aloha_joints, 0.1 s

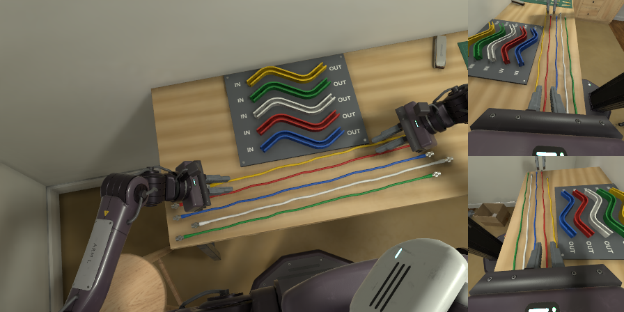R joints 57 70 -74 102 -56 32 -152, 426 -184 82, -7 76 -64, 100 8 0, 17. L joints 3 72 -17 111 -61 23 -151, 393 209 82, 7 -76 -64, -100 -9 0, 17. Torso joints 692. Base. Camera 110 169 1112, 32 1 -95, -16 -98 -6
[0.057, 1.256, -0.295, 1.943, -1.060, 0.401, -2.642, 0.15, 0.991, 1.220, -1.285, 1.776, -0.973, 0.558, -2.660, 0.15, 0.692, 0.000, 0.000, 0.000]

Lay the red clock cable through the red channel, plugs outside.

[0.048, 1.265, -0.271, 1.956, -1.065, 0.408, -2.629, 0.15, 0.986, 1.226, -1.264, 1.788, -0.985, 0.557, -2.651, 0.15, 0.676, 0.000, 0.000, 0.000]
